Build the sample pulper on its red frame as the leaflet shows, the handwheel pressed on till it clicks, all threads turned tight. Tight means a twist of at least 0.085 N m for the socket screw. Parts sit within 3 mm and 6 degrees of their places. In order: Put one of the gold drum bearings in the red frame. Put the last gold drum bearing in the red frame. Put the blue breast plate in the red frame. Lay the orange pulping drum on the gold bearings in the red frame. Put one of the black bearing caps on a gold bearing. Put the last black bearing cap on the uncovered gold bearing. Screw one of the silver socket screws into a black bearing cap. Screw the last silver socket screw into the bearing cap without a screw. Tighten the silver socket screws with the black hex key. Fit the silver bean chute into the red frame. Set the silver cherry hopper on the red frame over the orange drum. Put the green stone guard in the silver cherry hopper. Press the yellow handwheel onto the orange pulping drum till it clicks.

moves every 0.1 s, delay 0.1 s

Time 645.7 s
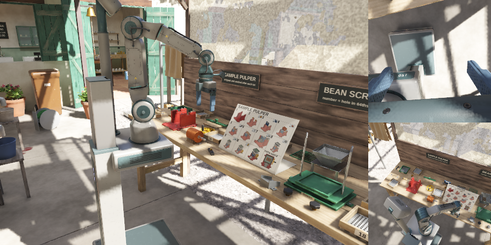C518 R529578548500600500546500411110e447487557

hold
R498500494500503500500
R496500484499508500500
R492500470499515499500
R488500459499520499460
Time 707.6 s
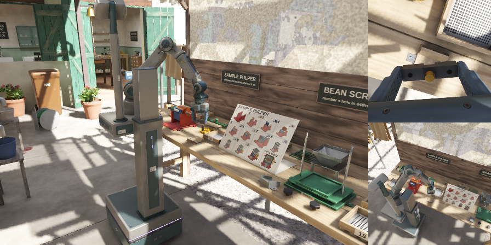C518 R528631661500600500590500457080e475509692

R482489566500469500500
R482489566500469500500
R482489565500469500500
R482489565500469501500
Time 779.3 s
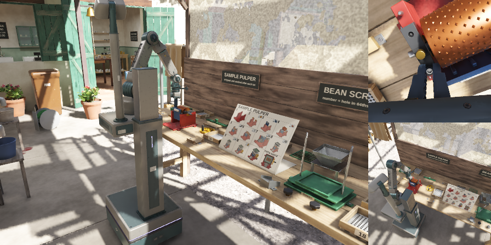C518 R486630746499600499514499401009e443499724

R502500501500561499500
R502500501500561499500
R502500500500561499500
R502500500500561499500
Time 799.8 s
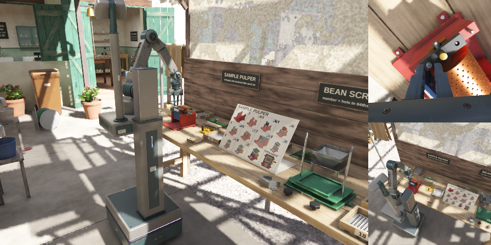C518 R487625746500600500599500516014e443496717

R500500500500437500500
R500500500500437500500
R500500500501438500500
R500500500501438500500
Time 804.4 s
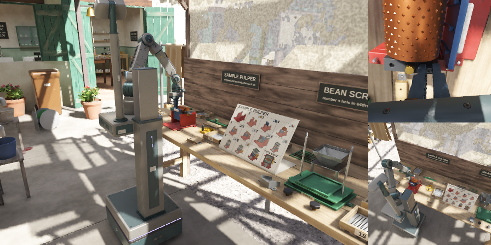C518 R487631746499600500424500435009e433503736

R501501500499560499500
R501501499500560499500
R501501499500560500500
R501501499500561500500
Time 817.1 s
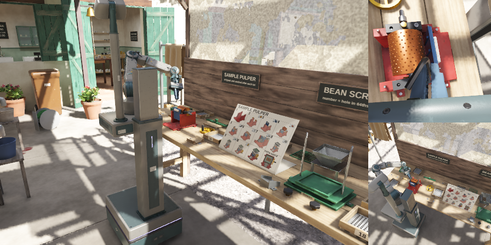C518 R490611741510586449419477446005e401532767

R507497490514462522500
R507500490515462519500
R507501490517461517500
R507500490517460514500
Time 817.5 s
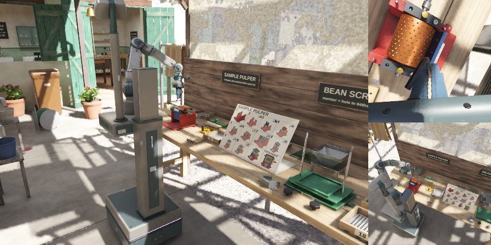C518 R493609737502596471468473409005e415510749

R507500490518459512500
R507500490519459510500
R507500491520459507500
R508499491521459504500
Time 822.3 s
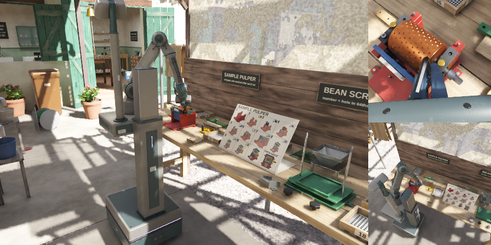C518 R505623722512574566599500483005e463501701

R500501500499497500500
R500500500499495500500
R500499500500494500500
R500495499500494500500
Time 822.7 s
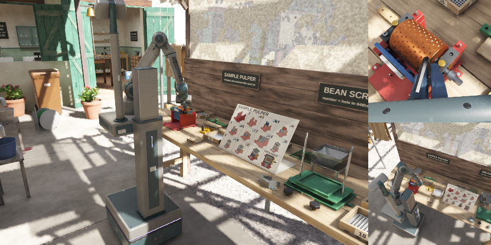C518 R505623722508575566599500488005e463501701

R499490500500496500500
R498482504500500502500
R494475510500504506500
R488473522499509514500
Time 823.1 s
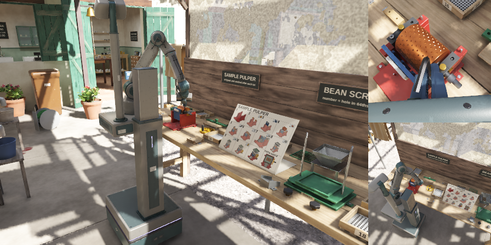C518 R504618722504574567600502491005e460500700

R481477534498514521500
R474486546498519528500
R470497552497523532500
R470507554495525533500
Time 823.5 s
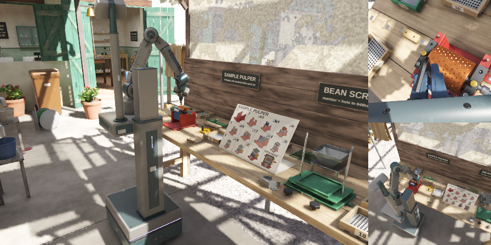C518 R495610737495576564589532469005e448494702

R470513553494525533500
R471516552493525532500
R471517550492524531500
R472518550491523530500
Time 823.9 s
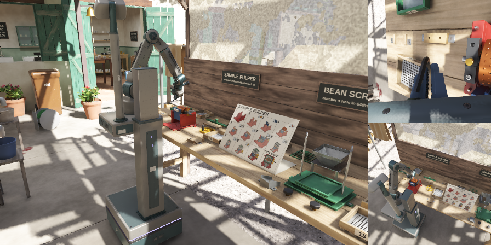C518 R483615759481577561550561439005e447496713

R471518550491523530500
R472517550489524530500
R472517549488524529500
R471517550487523529500
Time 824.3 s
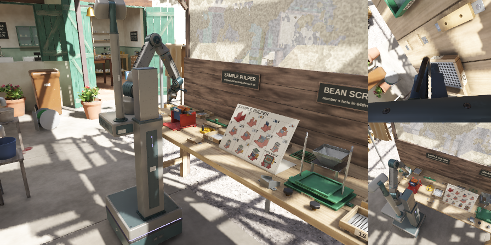C518 R471623780468575557500561420005e448502727

R471517550486522529500
R472517549485522528500
R472517549484522528500
R472517549483522528500
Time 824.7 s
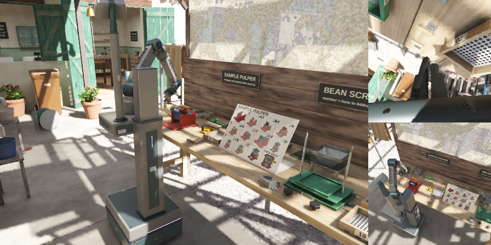C518 R459630800456572554454533418005e448511741

R472518549482521527500
R474522547482520525500
R476527543483518523500
R482535534486514519500
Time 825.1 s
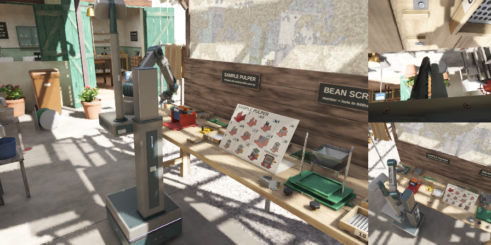C518 R448639820445567550427490432005e447524755

R487540524490510513500
R493538513495506507500
R497531506498504503500
R500521501499502501500
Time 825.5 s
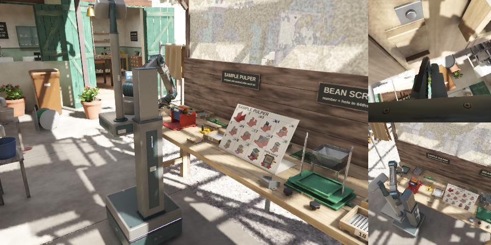C518 R443654829440563549423470444005e449540765

R501512500
R501505500
hold
hold
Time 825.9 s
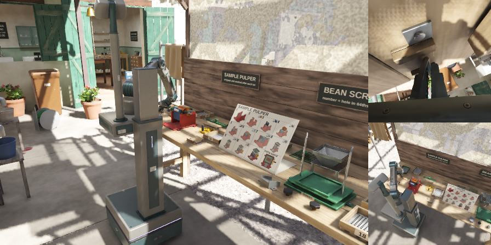C518 R443659830440564549422469445005e451545767

R500500499
R500500499500500500511
hold
hold
hold
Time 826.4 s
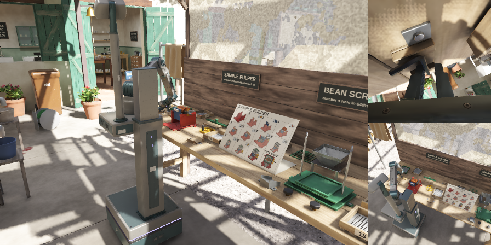C518 R443659829440564549422469445015e451545767

R500500501
R500495501
R500489500
R499481499
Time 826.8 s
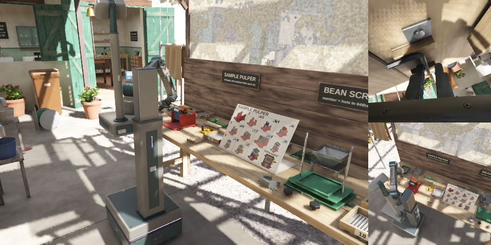C518 R443658830440564549422469445016e451545767

R499478500
R500479501
R500484500
R500490500
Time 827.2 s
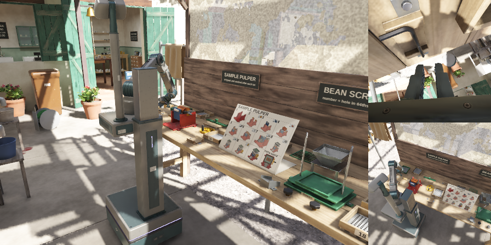C518 R443649830440564549422469445016e449538764

hold
hold
R500500500
R500498499
R502490496499500500500
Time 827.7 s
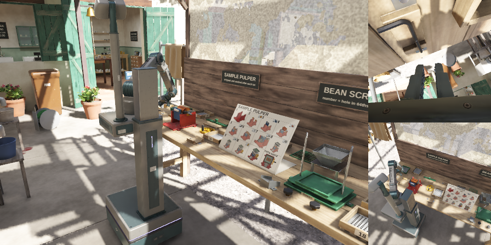C518 R443648830440564549422469445016e448536763

R504481491498501500500
R508473480496503501500
R512471469493505501500
R519472457490507501500
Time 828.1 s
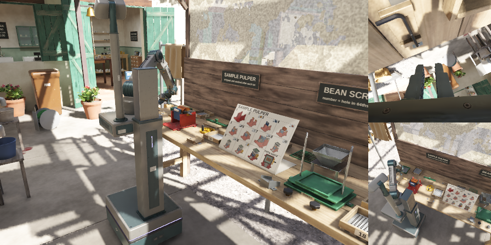C518 R444641826441565548421467448016e447530760

R521475449488508501500
R524478443487509501500
R525480441487509501540
R525480440486510500540
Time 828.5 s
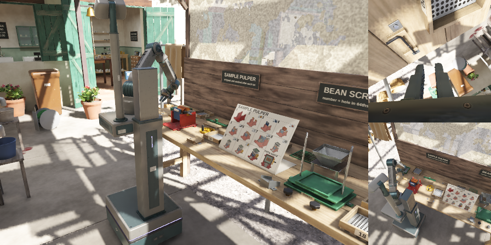C518 R453630806446571544416459463016e445516748

R525480440486510500540
R525480439487511500535
R526480439487511500500
R526480439487511500500
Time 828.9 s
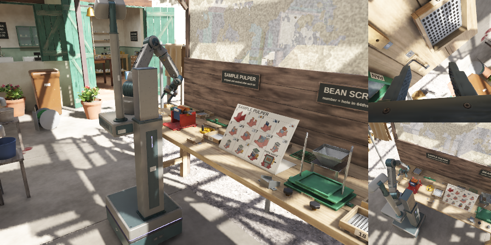C518 R463622781452579538413454484060e443506736

R526481439487511500500
R526482439488512499500
R526485439488512498500
R526490440488512498500
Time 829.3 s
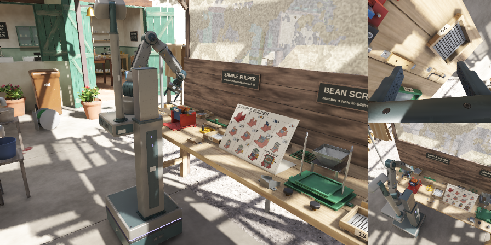C518 R474614756458585532412454507080e441499724

R526496440488512499500
R527502439488513499500
R527505439489513498500
R526507439489513497500
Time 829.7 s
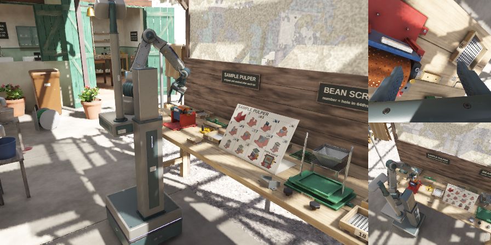C518 R484611731465590525414458530080e442497718

R526509439489513497500
R527510439489513497500
R527510439490513496500
R526510439490513496500
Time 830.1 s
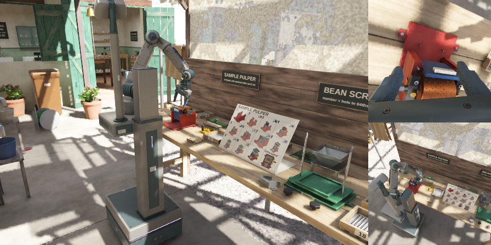C518 R495614707473595518420467551080e450499718

R526509439491514496500e529514494
R526510440491514496500e531515491
R526509439491514495500
R525509439491514495500
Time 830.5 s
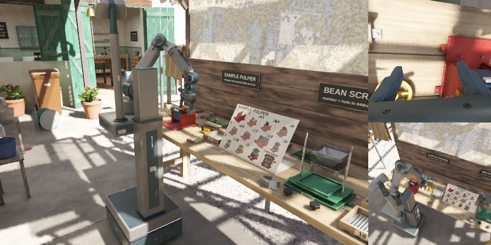C518 R506618681480598510431479569080e463505716

R525509440492514495500
R525509442493513495500
R523508446493512494500
R518507456494510495500
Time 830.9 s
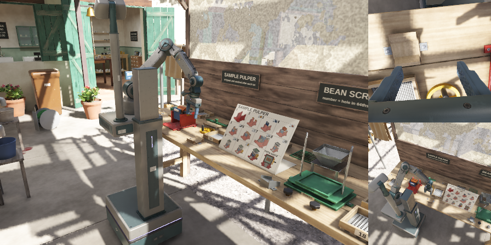C518 R516622657488599502446492583080e476513710

R514505468496508496500
R508503483
hold
hold
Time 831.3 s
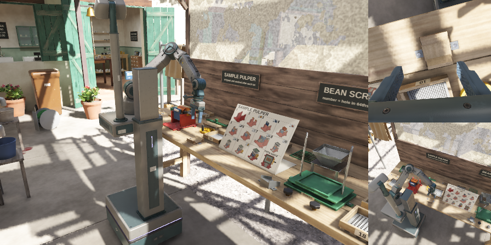C518 R522624642493600497455499589080e483519705

hold
hold
hold
R500499501
hold
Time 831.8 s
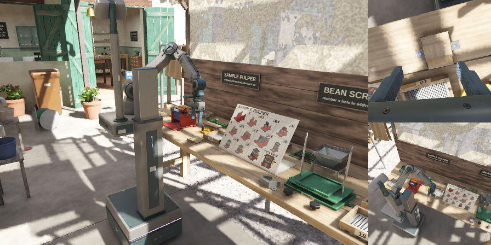C518 R522624643494600497455500589080e483519705

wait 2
B498500500
B494500500
B487500500
B478500500
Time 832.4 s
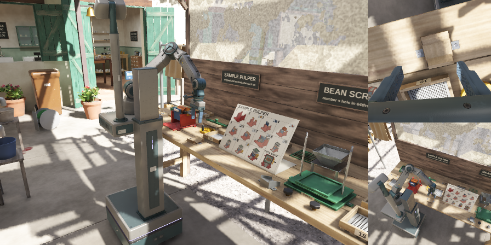C518 R523624642494600497455500589080e484519704

B470500500
R501500499 B464500500
B458500499
B452500499
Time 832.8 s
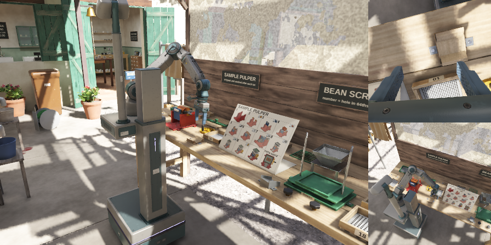C518 R529624633494600497455500589080e490518695

B445500499
B440500500
B436500500
B433500500
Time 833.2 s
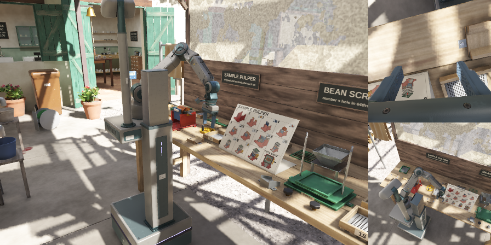C518 R542624615494600497455500589080e502519677

B430500500
B427500501
B425500501
B424500501
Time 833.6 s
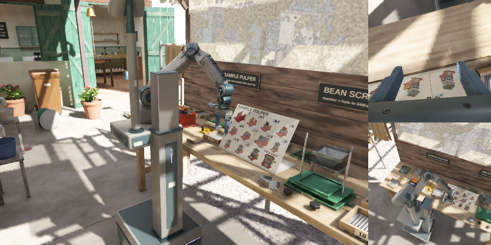C518 R561624588494600497455500589080e523519647

B424500500
B425500500
B426500500
B429500501
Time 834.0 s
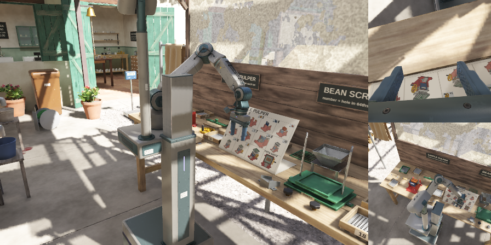C518 R577624565494600497455500589080e537519627

B432500501
B435500501
B439500500
B444500500
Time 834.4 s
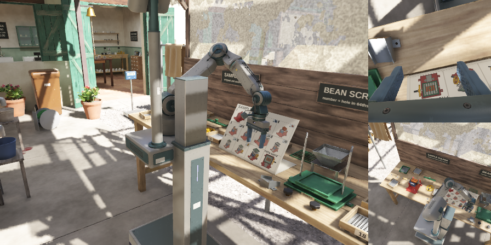C518 R593624542494600497455500589080e553519604

B450500500
B456500500
B462500500
B469500500
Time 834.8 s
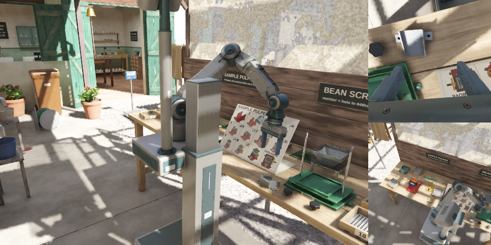C518 R605624524493600497455499589080e566519586

B476500500
B484500500
B491500500
hold
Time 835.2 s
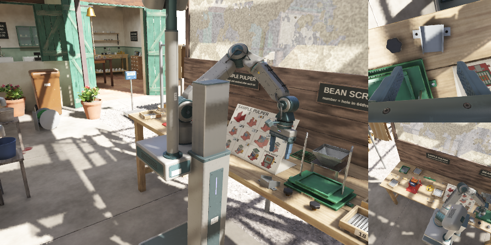C518 R612624516493600497455499589080e572519578

hold
hold
hold
hold
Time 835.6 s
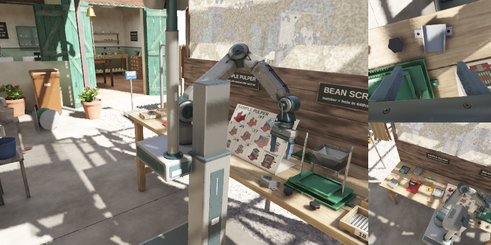C518 R612624515494600497455500589080e572519577

R498507501
R497516501
R495526502
R494531502
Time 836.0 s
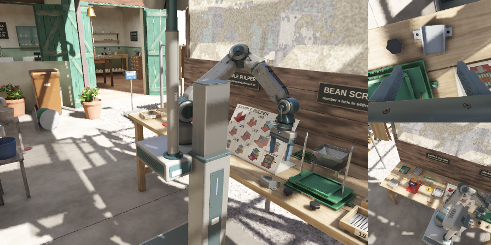C518 R611627515494600497455500589080e573520577

R493535503
R493535503
R494533502
R497529502
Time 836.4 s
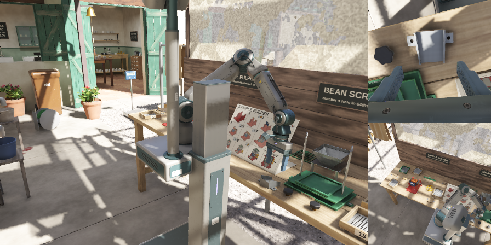C518 R609641516493600497455500589080e578525575

R498526501
R499524500
R500521500
R500520500
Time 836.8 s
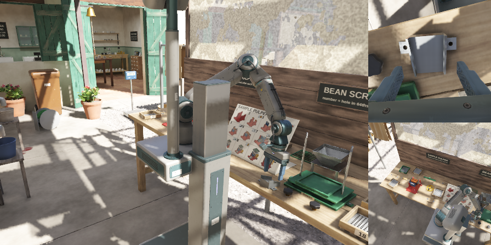C518 R608652517493600497455500589080e583531573

R500517500
R500513500
R501507500
hold
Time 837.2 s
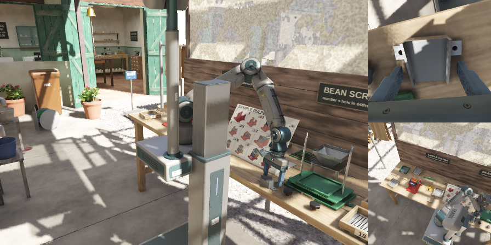C518 R608660517493600497455500589080e586536571

hold
R499499500500501500460
R499499500500501500460
R500500500500500500460
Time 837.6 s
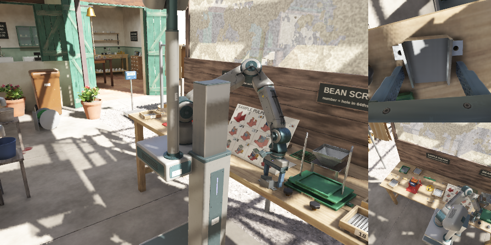C518 R608660517493600497455500589063e586536571

R501500500500500500490
R500500500500500500490
R500500500500500500490
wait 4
R500493500
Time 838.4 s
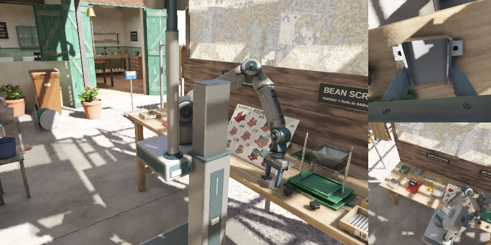C518 R608660517493600497455500589056e586536571

R500484500
R500469500
R499456501500499500500
R498447507500497500500
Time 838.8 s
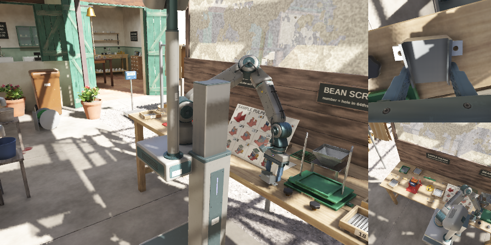C518 R608651517494600497455500589056e583532573

R497446514500494500500
R495452528501488500500
R492461542501481500500
R489469554502477500500
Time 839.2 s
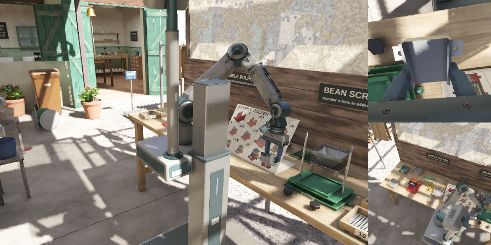C518 R606631525495600497444499583056e571518580

R487473559502475501500
R485475561502474501500
R484475560502474500500
R483475559502475500500
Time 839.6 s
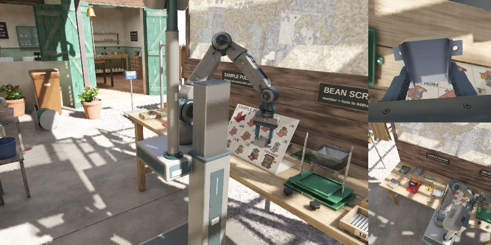C518 R601619549495600498418498557056e551505589

R482475558501476500500e451477497
R481476558501477500500
R479476557502477499500
R478476556502477500500
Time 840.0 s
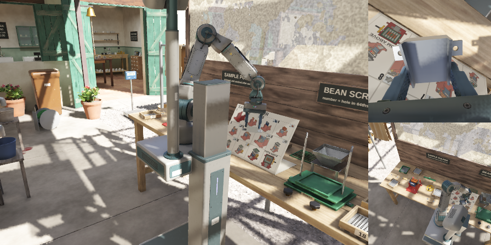C518 R593609573497600498404498526056e530496589

R477476557501477500500
R476476557501477500500
R474476557502477499500
R473477556502477499500
